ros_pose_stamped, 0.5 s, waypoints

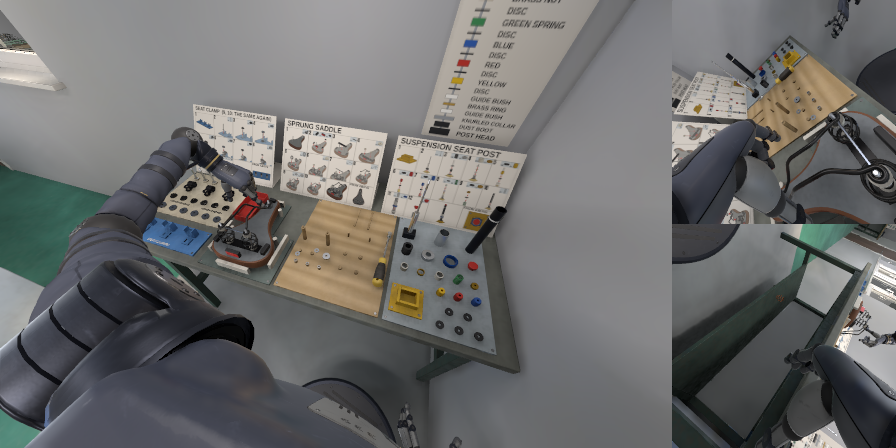R 229 -164 702, 95 -2 -30, -5 98 -22, 96, tips 15 -12 123, 21 106 124, 4 106 125, -13 107 122, -28 104 102. L 418 567 950, 8 0 -100, -29 96 -2, 72, tips 15 12 123, 15 -106 124, 6 -43 76, -10 -40 66, -21 -39 60. Head 32 49. Camera 117 41 1448, 56 35 -75, 52 -85 0
right_pose: {position: {x: 0.2292, y: -0.1636, z: 0.7024}, orientation: {x: -0.084, y: 0.801, z: -0.074, w: 0.588}}
right_gripper: {position: 0.0960}
right_thumb: {thumb_x: 0.0150, thumb_y: -0.0121, thumb_z: 0.1231}
right_index: {index_x: 0.0211, index_y: 0.1057, index_z: 0.1242}
right_middle: {middle_x: 0.0040, middle_y: 0.1063, middle_z: 0.1253}
right_ring: {ring_x: -0.0125, ring_y: 0.1067, ring_z: 0.1216}
right_little: {little_x: -0.0281, little_y: 0.1044, little_z: 0.1022}
left_pose: {position: {x: 0.4184, y: 0.5674, z: 0.9504}, orientation: {x: -0.145, y: 0.989, z: -0.005, w: 0.041}}
left_gripper: {position: 0.0716}
left_thumb: {thumb_x: 0.0150, thumb_y: 0.0122, thumb_z: 0.1230}
left_index: {index_x: 0.0150, index_y: -0.1056, index_z: 0.1237}
left_middle: {middle_x: 0.0062, middle_y: -0.0431, middle_z: 0.0758}
left_ring: {ring_x: -0.0103, ring_y: -0.0401, ring_z: 0.0660}
left_little: {little_x: -0.0212, little_y: -0.0386, little_z: 0.0598}
head: {pan: 0.551, tilt: 0.849}

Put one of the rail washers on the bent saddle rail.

right_pose: {position: {x: 0.2294, y: -0.1636, z: 0.7022}, orientation: {x: -0.084, y: 0.801, z: -0.074, w: 0.588}}
right_thumb: {thumb_x: 0.0149, thumb_y: -0.0120, thumb_z: 0.1231}
right_ring: {ring_x: -0.0126, ring_y: 0.1067, ring_z: 0.1216}
left_pose: {position: {x: 0.4259, y: 0.5287, z: 0.9546}, orientation: {x: -0.134, y: 0.990, z: -0.008, w: 0.034}}
left_gripper: {position: 0.0481}
left_thumb: {thumb_x: 0.0152, thumb_y: -0.0039, thumb_z: 0.1236}
left_index: {index_x: 0.0150, index_y: -0.0856, index_z: 0.1186}
left_middle: {middle_x: 0.0064, middle_y: -0.0430, middle_z: 0.0750}
left_ring: {ring_x: -0.0103, ring_y: -0.0400, ring_z: 0.0658}
left_little: {little_x: -0.0208, little_y: -0.0386, little_z: 0.0599}
